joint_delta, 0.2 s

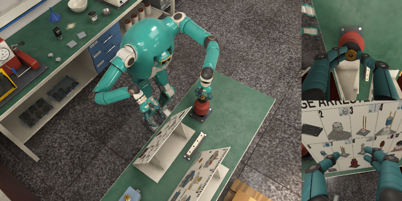R joints 20 71 21 133 -122 77 -56, 494 -366 195, 76 7 -65, 10 -100 1, 59, tips 0 -39 145, 12 38 147, -12 37 146. L joints 115 22 -66 57 90 -101 -115, 562 -45 183, -1 1 -100, 99 10 -1, 22, tips 0 19 146, 12 -18 146, -12 -21 147. Torso joints 425. Base. Camera 1122 -833 1531, -47 33 -82, 66 75 -8

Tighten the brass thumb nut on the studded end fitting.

R500500500500500500500501t500500500i500500500m500501500 L499500503500498499564485t500493498i500505498m500506498 B500500500
